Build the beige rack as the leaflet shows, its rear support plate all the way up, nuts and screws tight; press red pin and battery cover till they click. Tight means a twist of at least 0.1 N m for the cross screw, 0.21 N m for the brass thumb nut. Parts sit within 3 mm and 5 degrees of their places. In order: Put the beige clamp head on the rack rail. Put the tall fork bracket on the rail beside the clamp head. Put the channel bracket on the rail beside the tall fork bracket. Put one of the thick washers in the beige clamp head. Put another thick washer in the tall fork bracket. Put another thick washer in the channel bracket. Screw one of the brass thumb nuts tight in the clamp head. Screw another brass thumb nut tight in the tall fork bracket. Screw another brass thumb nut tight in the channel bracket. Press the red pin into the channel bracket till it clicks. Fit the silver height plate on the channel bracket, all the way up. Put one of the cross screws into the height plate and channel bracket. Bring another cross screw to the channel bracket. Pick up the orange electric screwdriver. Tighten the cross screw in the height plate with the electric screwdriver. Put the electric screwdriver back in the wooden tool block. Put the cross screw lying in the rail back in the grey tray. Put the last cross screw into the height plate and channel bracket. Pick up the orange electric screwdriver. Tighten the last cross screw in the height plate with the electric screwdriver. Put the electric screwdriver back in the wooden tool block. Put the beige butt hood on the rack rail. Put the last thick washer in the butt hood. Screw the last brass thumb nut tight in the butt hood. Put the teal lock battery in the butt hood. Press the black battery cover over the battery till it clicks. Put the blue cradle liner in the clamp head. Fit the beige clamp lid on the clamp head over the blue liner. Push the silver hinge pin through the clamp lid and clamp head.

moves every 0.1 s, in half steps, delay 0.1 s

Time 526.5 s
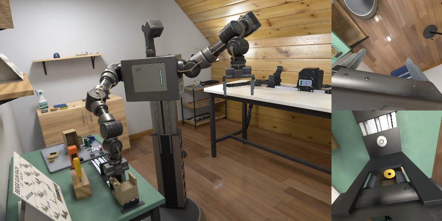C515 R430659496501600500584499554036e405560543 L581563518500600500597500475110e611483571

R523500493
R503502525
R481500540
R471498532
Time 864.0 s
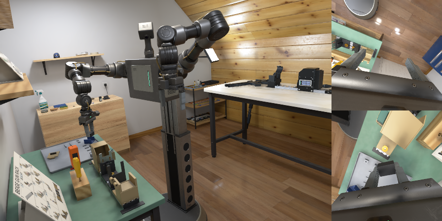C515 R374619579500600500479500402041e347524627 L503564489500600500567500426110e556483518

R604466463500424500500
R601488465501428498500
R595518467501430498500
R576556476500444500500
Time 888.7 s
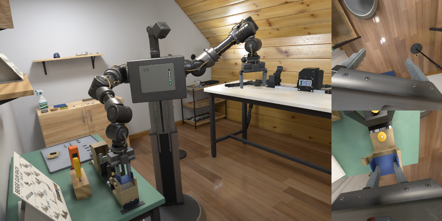C515 R442637479500600501584499555036e417542529 L613564560500600500600500504110e625484620

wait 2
R500514500
R500530500
R499540502
R500534500
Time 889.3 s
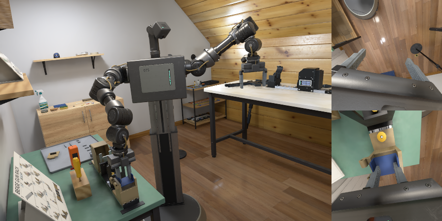C515 R442640479500600501584499554036e418544529 L613564560500600500600500504110e625484620

R500528500
R498520499
R497512501
hold
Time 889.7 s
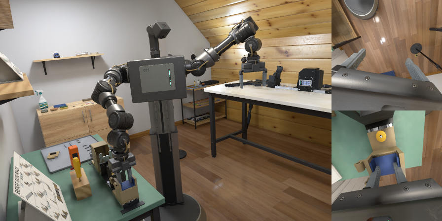C515 R442644478500600500584500555036e419548529 L613564560500600500600500504110e625484620

hold
hold
hold
hold
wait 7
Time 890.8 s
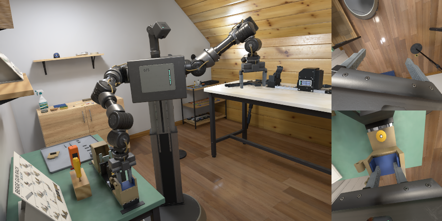C515 R442644478500600500584500554036e419548529 L613564560500600500600500504110e625484620

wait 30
R499504502
R498498503
R497496505
hold
R496500502
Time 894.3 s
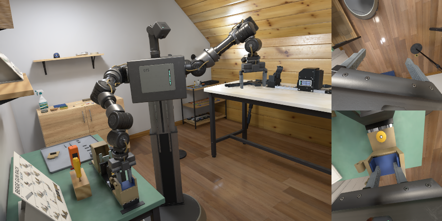C515 R442644479500600501584499555036e418548529 L613564560500600500600500504110e625484620

R496506502
R497508501
R498508499
R500508500
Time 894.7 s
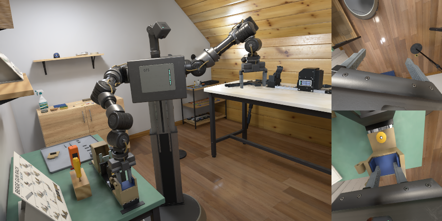C515 R442645479500600501584499554036e418548529 L613564560500600500600500504110e625484620

hold
hold
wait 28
R499502502
R499498502
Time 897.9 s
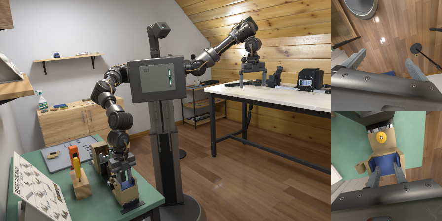C515 R442645479500600500584500554036e418548529 L613564560500600500600500504110e625484620

R500498500
R501498498
R501502498
R500506500
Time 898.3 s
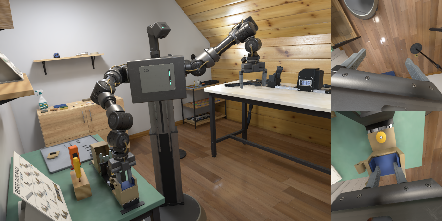C515 R442644479500600501584499554036e418548529 L613564560500600500600500504110e625484620

R500508500
hold
hold
hold
hold
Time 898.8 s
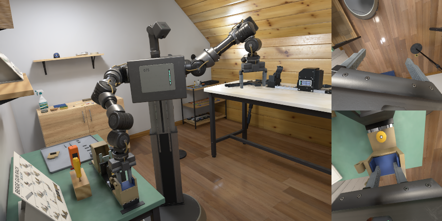C515 R442645479500600500584500554036e419548530 L613564560500600500600500504110e625484620

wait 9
R500508500503500499490
hold
hold
R500502500500500500500
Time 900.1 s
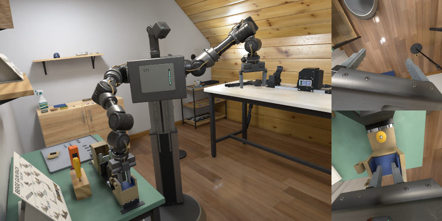C515 R442646479500600501584499554026e420549530 L613564560500600500600500504110e625484620

R499492502
R499476502
R497460501
R500454500
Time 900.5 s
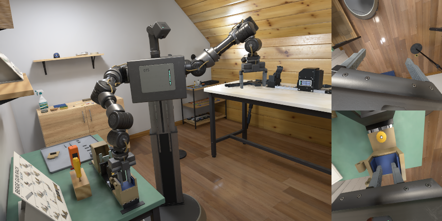C515 R442643479500600501584500554026e419548529 L613564560500600500600500504110e625484620

R500462500
R500478500e497478501
hold
hold
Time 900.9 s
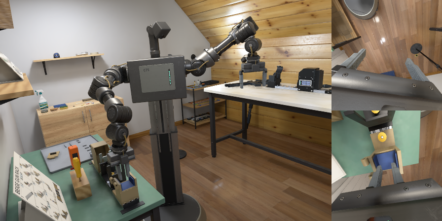C515 R442637479500600501584500554026e417542529 L613564560500600500600500504110e625484620

hold
hold
hold
R499482502
R498464503
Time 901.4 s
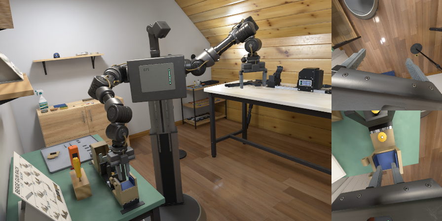C515 R442637479500600501584500554026e417542529 L613564560500600500600500504110e626484620

R490442517500496500500
R477436538500492500500
R459442564500486500500
R443462587501484498500e376450523
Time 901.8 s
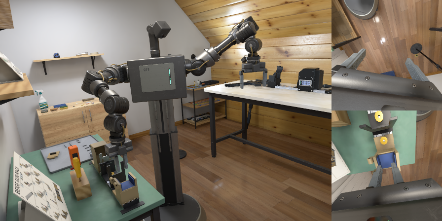C515 R439626483500600501582500557026e409534529 L613564560500600500600500504110e626484620

R430480600501480498500
R424490601501480498500
R425494600502478501500
R425494597502478501500
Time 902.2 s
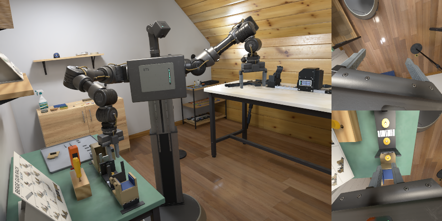C515 R426622501500600500574500567026e386527535 L613564560500600500600500504110e626484620

R422494593502478501500e403484551
R417496595503478499500e404486558
R414494591503478499500
R413494590501478498500
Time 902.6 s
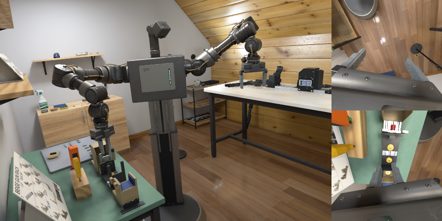C515 R411621519500600500564500577026e367524544 L613564560500600500600500504110e626484620

R410494586500480500500
R411494584502480501500
R410496583502480501500
R411498581502478501500
